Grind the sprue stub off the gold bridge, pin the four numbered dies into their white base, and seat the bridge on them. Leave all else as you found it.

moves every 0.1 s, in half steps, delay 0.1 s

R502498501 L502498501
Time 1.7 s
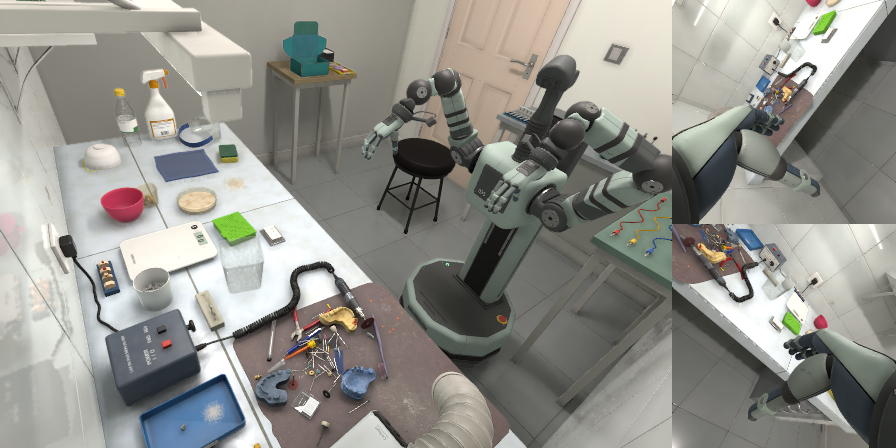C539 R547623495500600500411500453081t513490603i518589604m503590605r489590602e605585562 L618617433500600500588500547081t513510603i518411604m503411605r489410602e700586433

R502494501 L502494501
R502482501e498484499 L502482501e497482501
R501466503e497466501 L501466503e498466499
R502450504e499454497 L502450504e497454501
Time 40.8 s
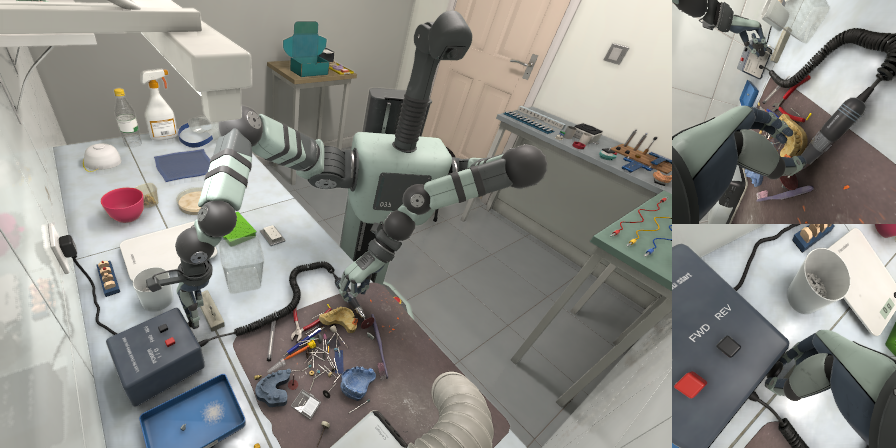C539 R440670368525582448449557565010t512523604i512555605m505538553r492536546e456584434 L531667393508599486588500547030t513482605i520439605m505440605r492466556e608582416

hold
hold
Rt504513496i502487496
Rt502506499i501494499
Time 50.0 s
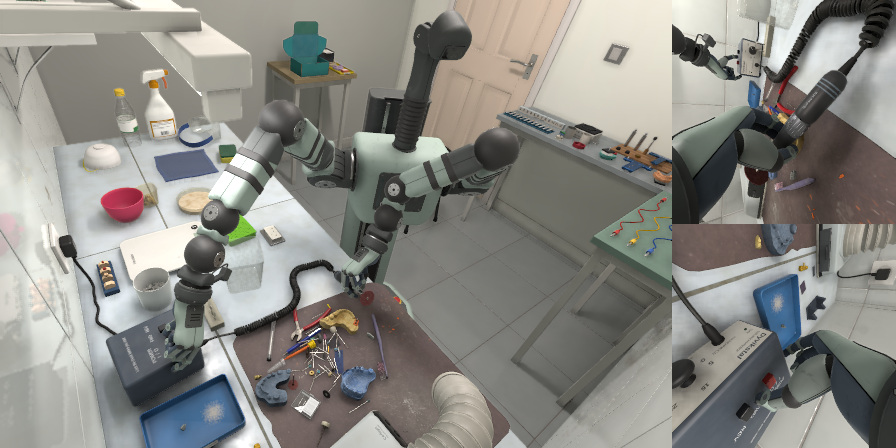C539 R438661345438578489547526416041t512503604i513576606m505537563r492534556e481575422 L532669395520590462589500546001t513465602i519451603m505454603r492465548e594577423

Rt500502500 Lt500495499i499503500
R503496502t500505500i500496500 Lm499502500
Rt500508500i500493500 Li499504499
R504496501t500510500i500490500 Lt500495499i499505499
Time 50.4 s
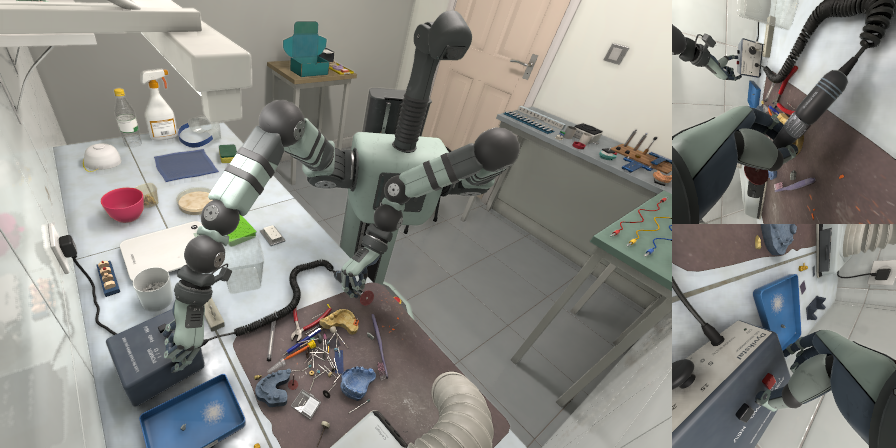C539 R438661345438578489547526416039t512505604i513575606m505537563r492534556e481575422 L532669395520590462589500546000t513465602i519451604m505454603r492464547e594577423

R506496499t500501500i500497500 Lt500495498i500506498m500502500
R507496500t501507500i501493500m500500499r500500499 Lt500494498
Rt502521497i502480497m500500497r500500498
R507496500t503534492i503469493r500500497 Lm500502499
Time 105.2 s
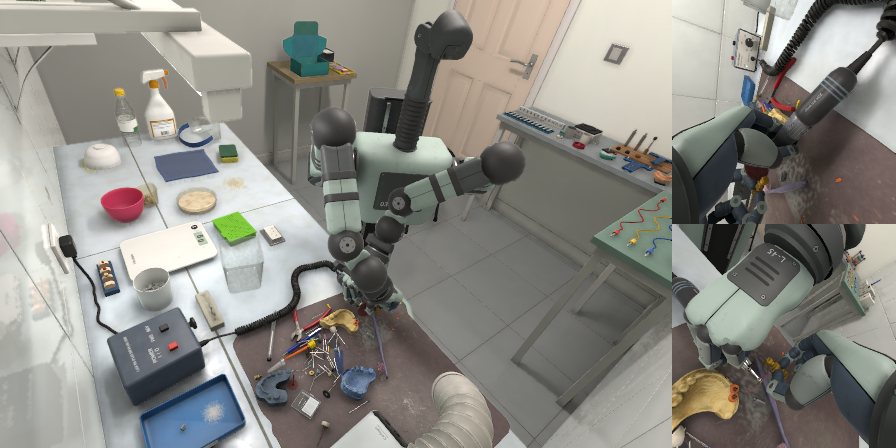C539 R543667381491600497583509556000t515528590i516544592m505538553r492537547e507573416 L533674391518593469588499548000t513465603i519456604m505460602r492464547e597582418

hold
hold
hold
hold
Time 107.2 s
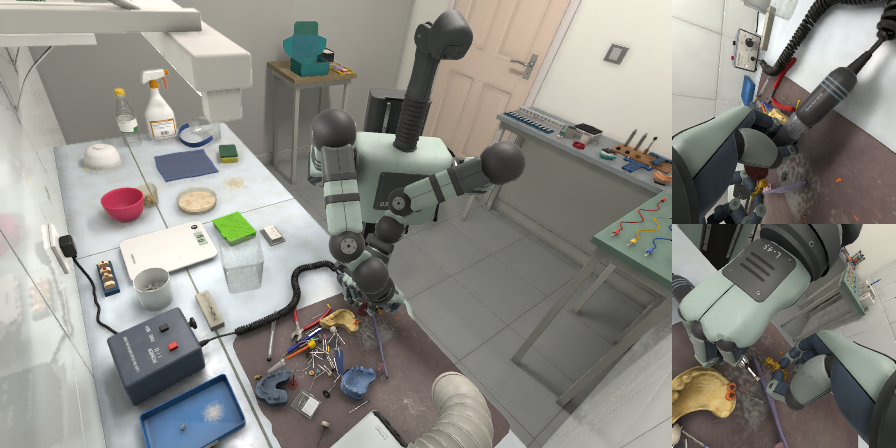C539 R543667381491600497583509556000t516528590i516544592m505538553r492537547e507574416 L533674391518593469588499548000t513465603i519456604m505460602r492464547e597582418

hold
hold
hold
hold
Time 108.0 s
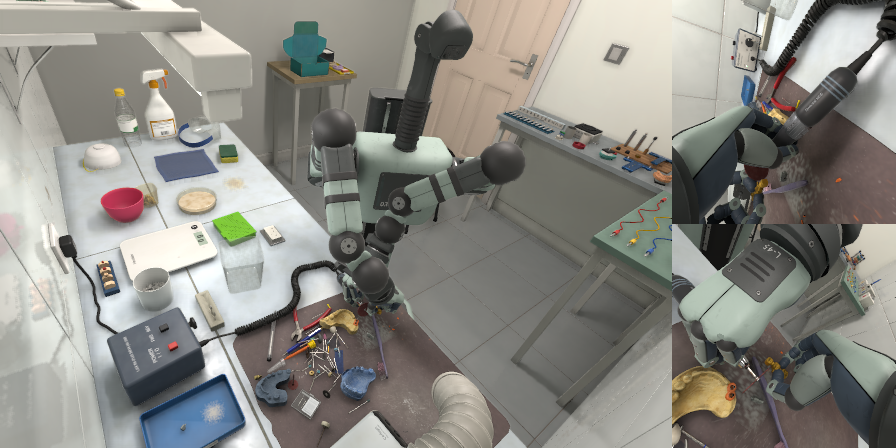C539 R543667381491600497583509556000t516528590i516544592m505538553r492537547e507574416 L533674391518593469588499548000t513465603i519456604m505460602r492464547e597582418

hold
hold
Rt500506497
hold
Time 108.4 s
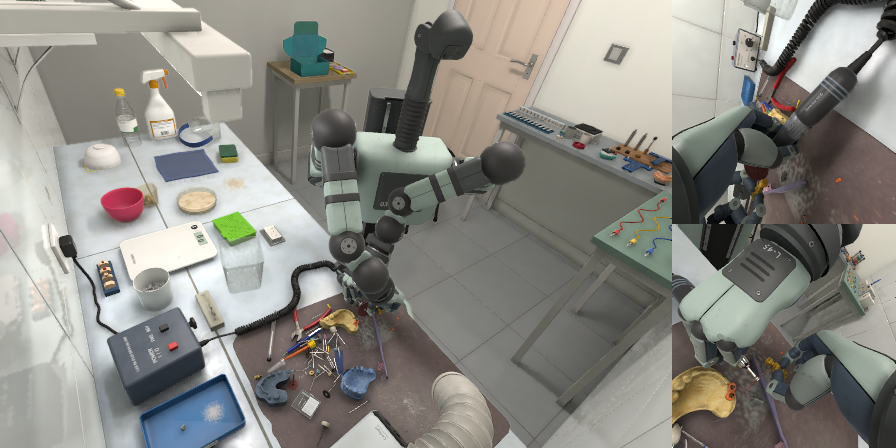C539 R543667381491600497583509556000t516528590i516544592m505538553r492537547e507574416 L533674391518593469588499548000t513465603i519456604m505460602r492464547e597582418

hold
hold
hold
hold
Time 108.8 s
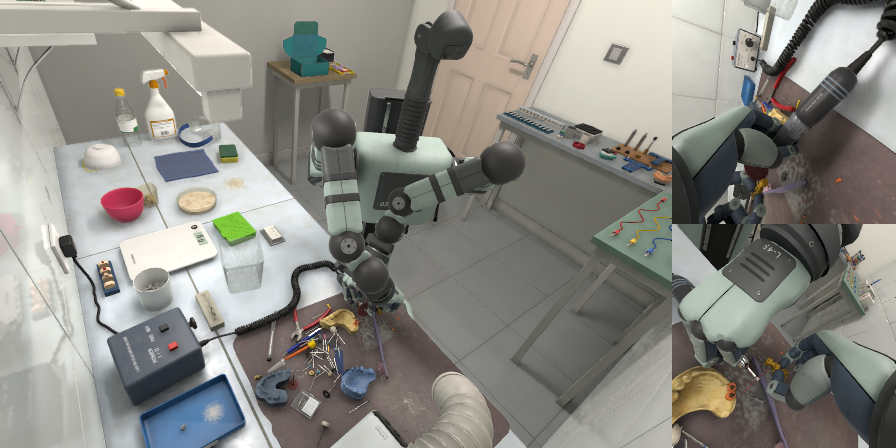C539 R543667381491600497583509556000t515528590i516544592m505538553r492537547e507574416 L533674391518593469588499548000t513465603i519456604m505460602r492464547e597582418

hold
hold
hold
R502500501502498501500
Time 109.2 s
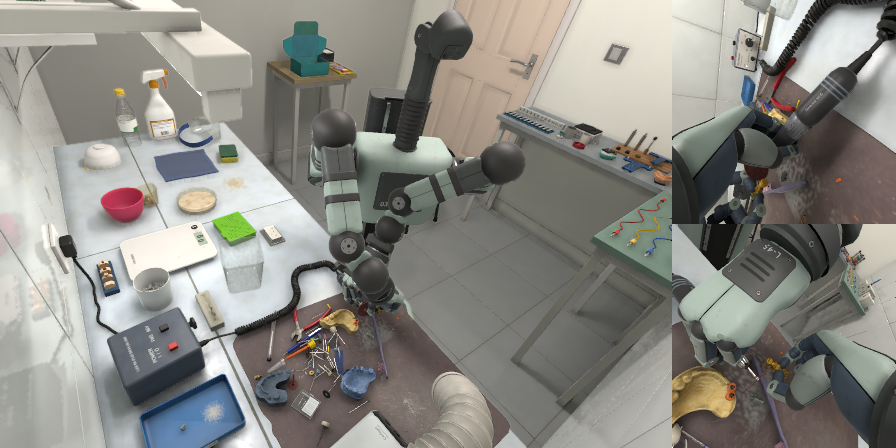C539 R543667381491600497583509556000t515528590i516544592m505538553r492537547e507574416 L533674391518593469588499548000t513465603i519456604m505460602r492464547e597582418

R502500501504496501500
R502500504506494502500
R501498503506494502500
hold
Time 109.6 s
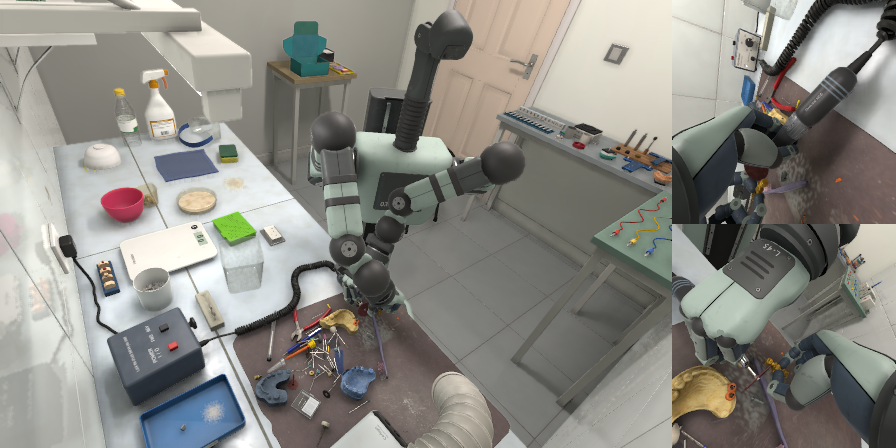C539 R543668381491600499581508558000t515528590i516544592m505538553r492537547e507575415 L533674391518593469588499548000t513465603i519456604m505460602r492464547e597582418

R502498501
hold
hold
hold
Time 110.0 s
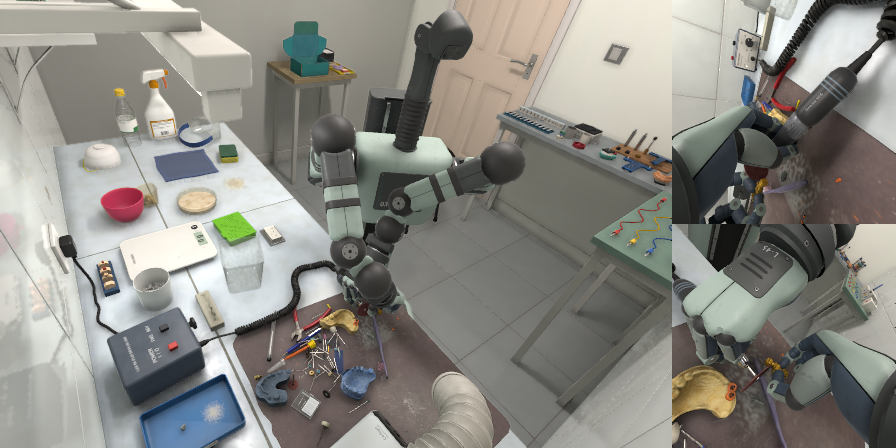C539 R543667381490600500580508559000t515528590i516544592m505538553r492537547e507576414 L533674391518593469588499548000t513465603i519456604m505460602r492464547e597582418

hold
hold
R499500504
hold
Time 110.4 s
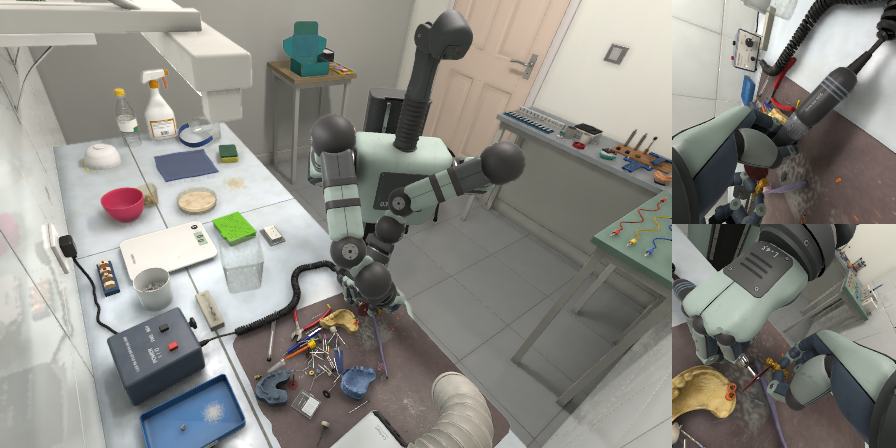C539 R543667381490600500580508559000t515528590i516544592m505538553r492537547e507576414 L533674391518593469588499548000t513465603i519456604m505460602r492464547e597582418

hold
hold
hold
R501496503
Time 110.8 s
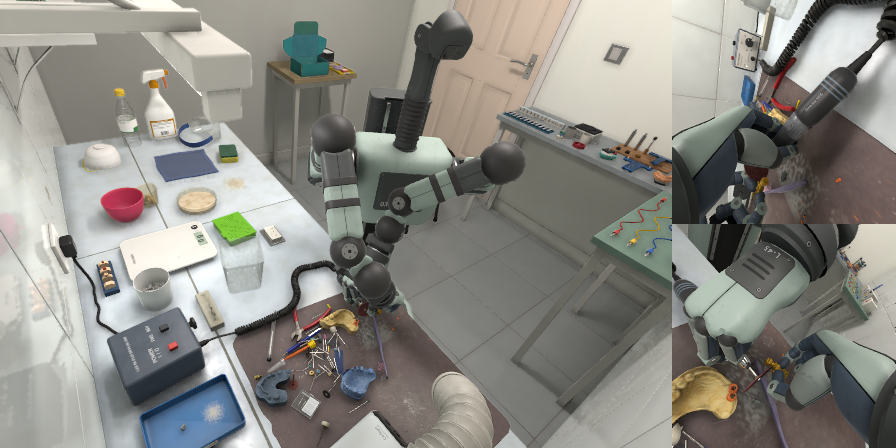C539 R543668381490600500580508559000t515528590i516544592m505538553r492537547e507576414 L533674391518593469588499548000t513465603i519456604m505460602r492464547e597582418

R499496504
R499496504
hold
hold
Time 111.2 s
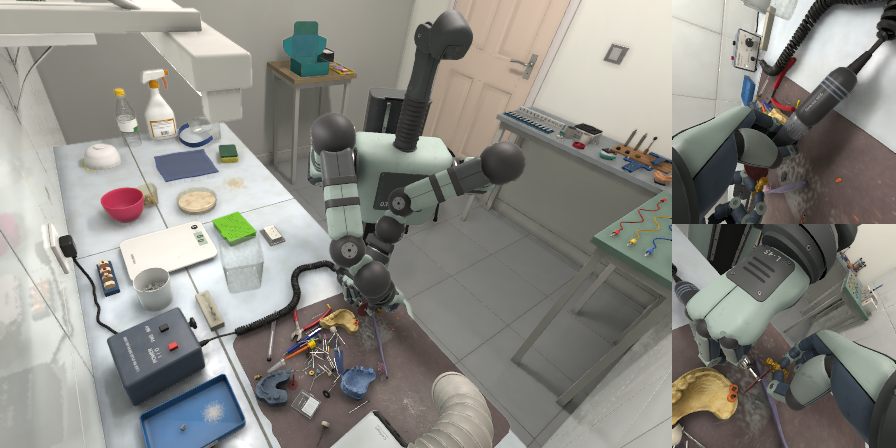C539 R543667381490600500580508559000t515528590i516544592m505538553r492537547e507575414 L533674391518593469588499548000t513465603i519456604m505460602r492464547e597582418

hold
hold
hold
R501498503
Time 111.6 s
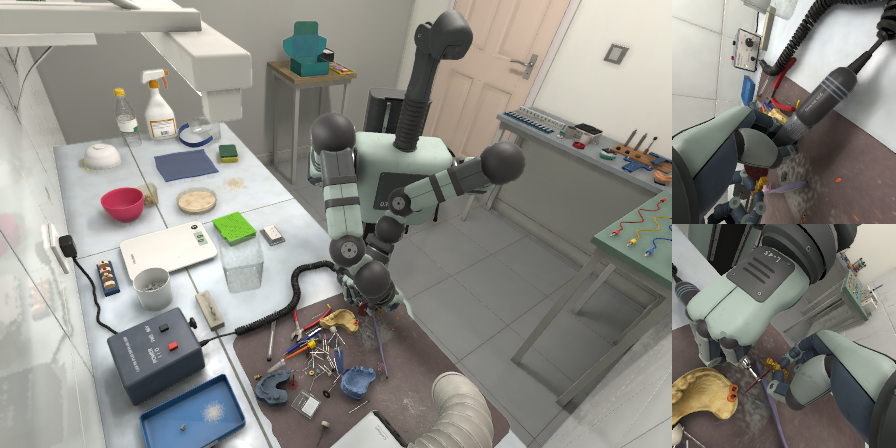C539 R543667381490600500580508559000t515528590i516544592m505538553r492537547e507575414 L533674391518593469588499548000t513465603i519456604m505460602r492464547e597582418

hold
hold
hold
hold
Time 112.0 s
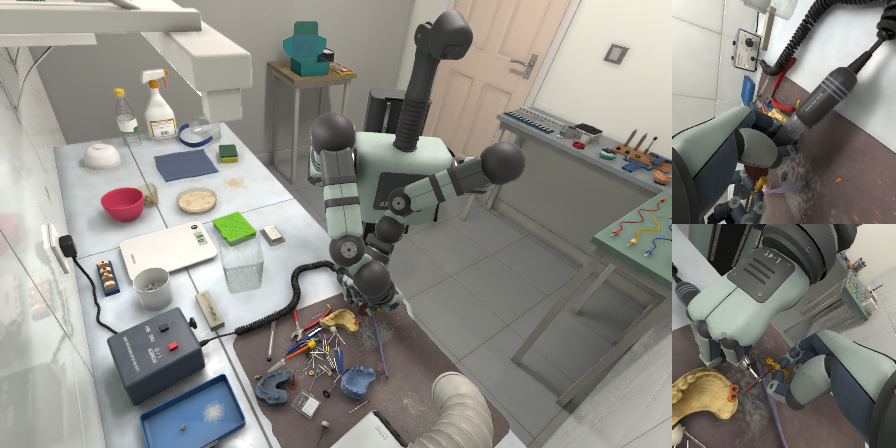C539 R543667381490600500580508559000t515528590i516544592m505538553r492537547e507575414 L533674391518593469588499548000t513465603i519456604m505460602r492464547e597582418

R501500506
hold
hold
R501498503
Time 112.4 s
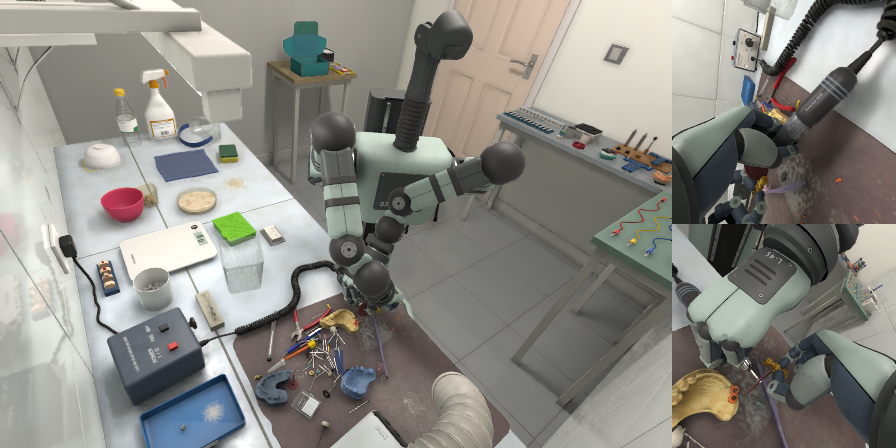C539 R543667382490600500580508559000t515528590i516544592m505538553r492537547e507575415 L533674391518593469588499548000t513465603i519456604m505460602r492464547e597582418

hold
hold
hold
hold
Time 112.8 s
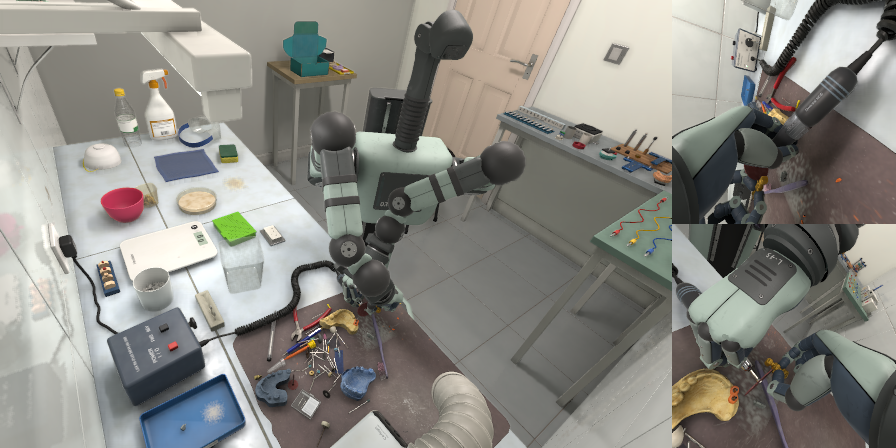C539 R543667382490600500580508559000t515528590i516544592m505538553r492537547e507575415 L533674391518593469588499548000t513465603i519456604m505460602r492464547e597582418

hold
hold
hold
hold
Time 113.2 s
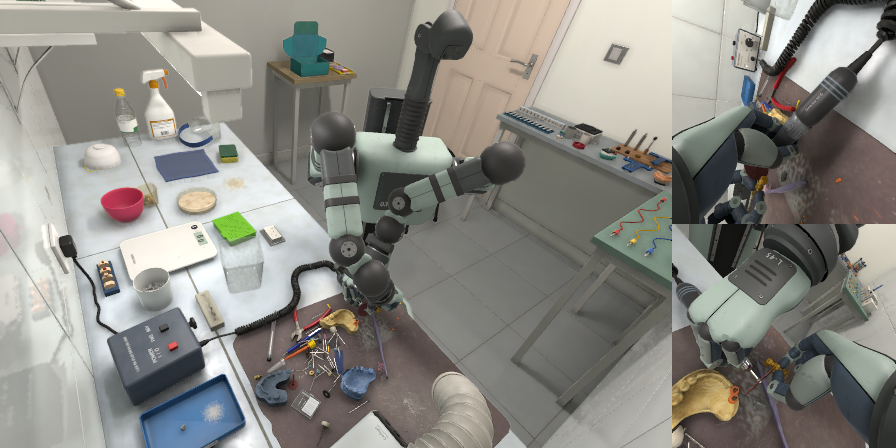C539 R543667382490600500580508559000t515528590i516544592m505538553r492537547e507575415 L533674391518593469588499548000t513465603i519456604m505460602r492464547e597582418

hold
hold
hold
hold
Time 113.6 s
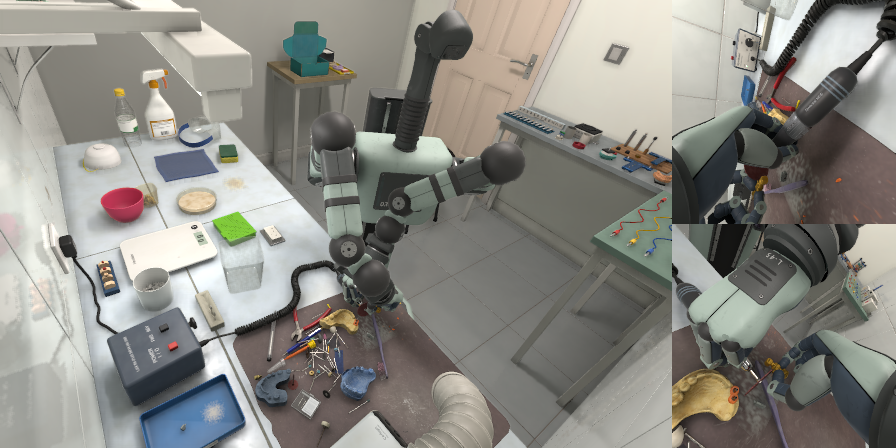C539 R543667382490600500580508559000t515528590i516544592m505538553r492537547e507575415 L533674391518593469588499548000t513465603i519456604m505460602r492464547e597582418

hold
hold
R501498503 Lt498492497
hold
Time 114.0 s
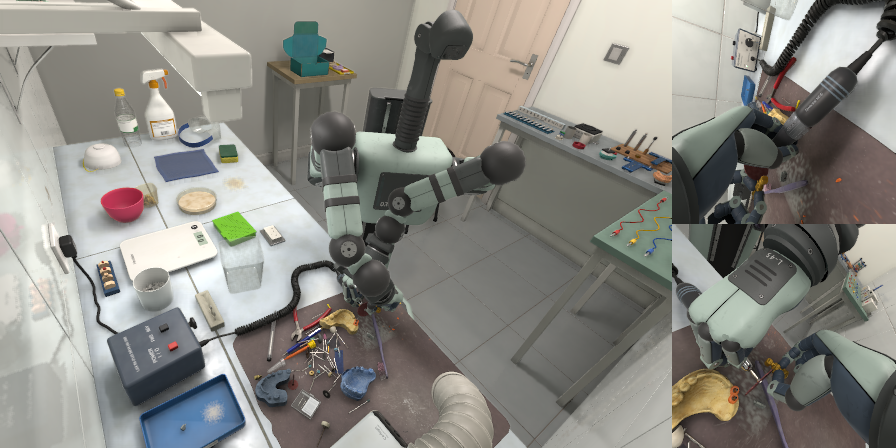C539 R543667382490600500580508559000t515528590i516544592m505538553r492537547e507575415 L533674391518593469588499548000t513465603i519456604m505460602r492464547e597582418

hold
R501500503
hold
hold
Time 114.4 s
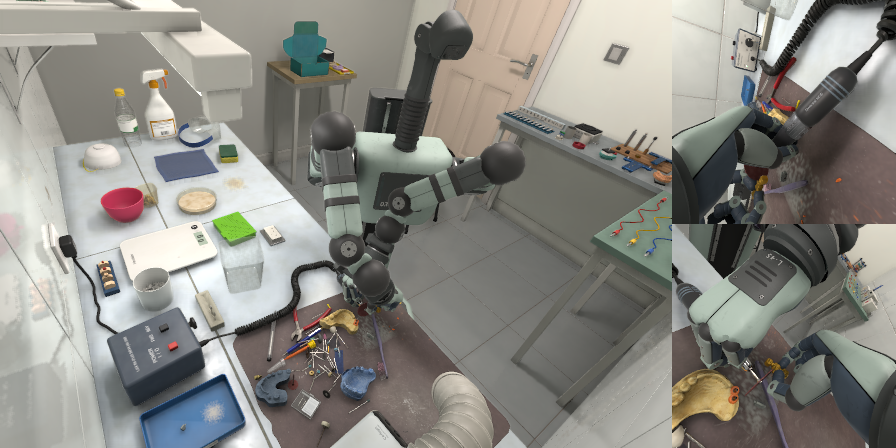C539 R543667382490600500580508559000t515528590i516544592m505538553r492537547e507575415 L533674391518593469588499548000t513465603i519456604m505460602r492464547e597582418

hold
hold
Li499504499
hold
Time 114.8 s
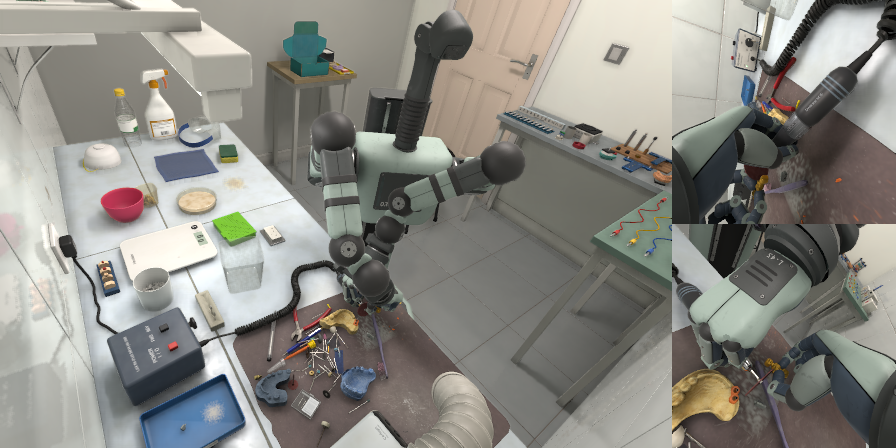C539 R543667382490600500580508559000t514528590i516544592m505538553r492537547e507575415 L533674391518593469588499548000t513465603i519456604m505460602r492464547e597582418

hold
hold
hold
hold
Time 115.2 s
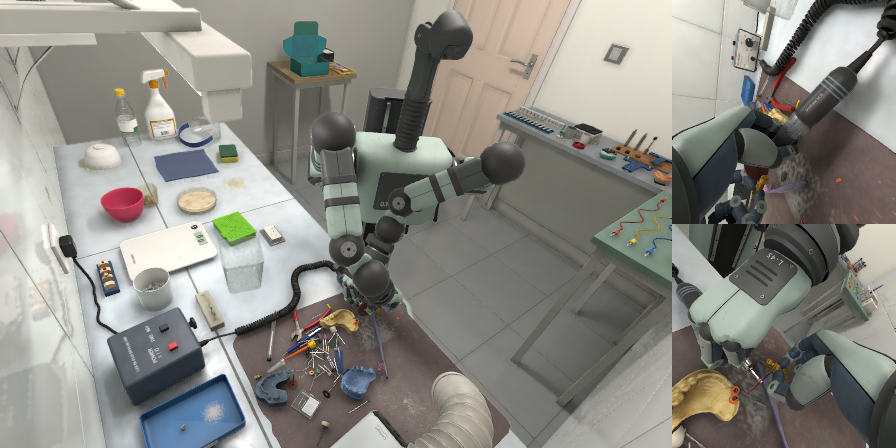C539 R543667382490600501580508559000t514528590i516544592m505538553r492537547e507575415 L533674391518593469588499548000t513465603i519455604m505460602r492464547e597582418

hold
hold
hold
Li499505498
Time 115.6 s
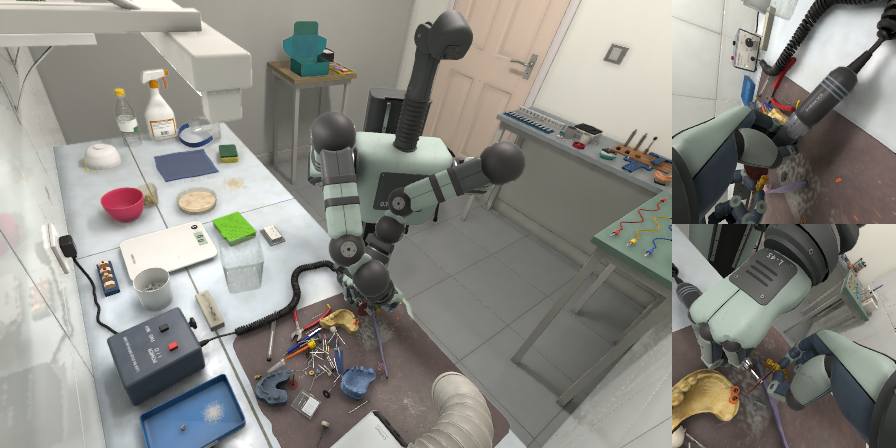C539 R543667382490600501580508559000t514528590i516544592m505538553r492537547e507575415 L533674391518593469588499548000t513465603i519455604m505460602r492464547e597582418

hold
hold
hold
hold
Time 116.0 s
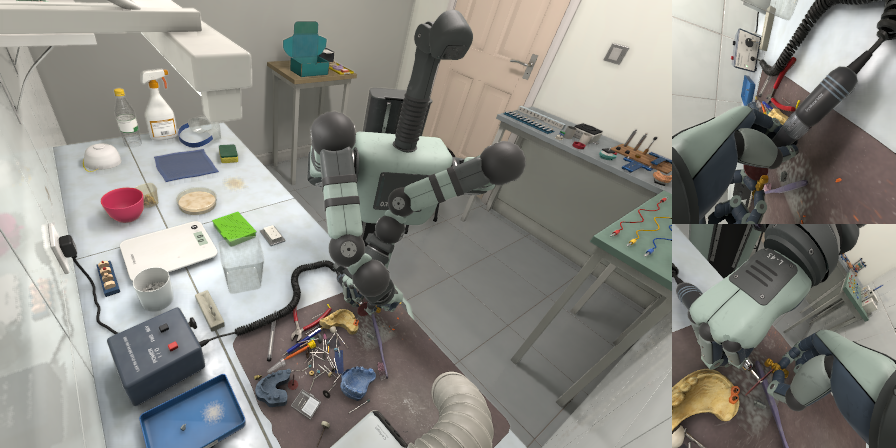C539 R543667382490600501580508559000t514528590i516544592m505538553r492537547e507575415 L533674391518593469588499548000t513465603i519456604m505461602r492464547e597582418

hold
hold
hold
hold
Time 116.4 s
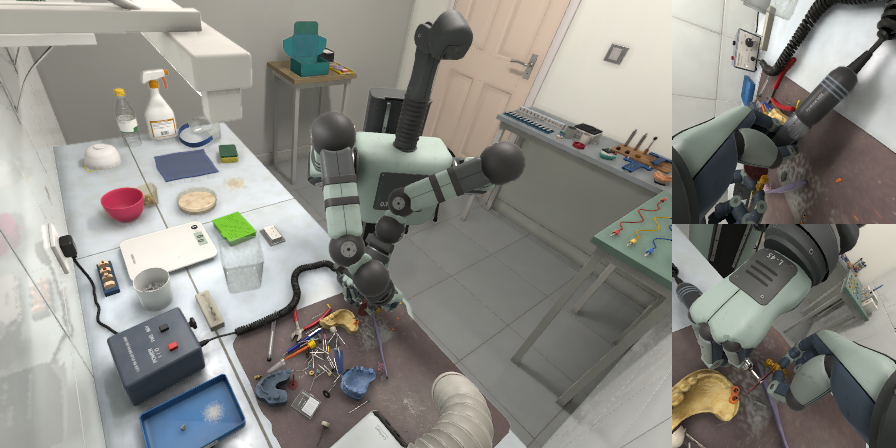C539 R543667382490600500580508559000t514528590i516544592m505538553r492537547e507575415 L533674391518593469588499548000t513465603i519456604m505461602r492464547e597582418

hold
hold
hold
hold
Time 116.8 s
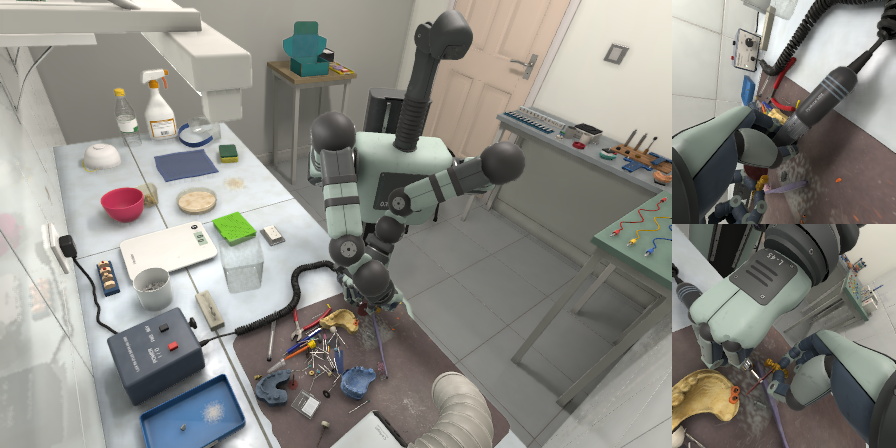C539 R543667382490600501580508559000t514528590i516544592m505538553r492537547e507575415 L533674391518593469588499548000t513465603i519456604m505461602r492464547e597582418

hold
hold
hold
hold
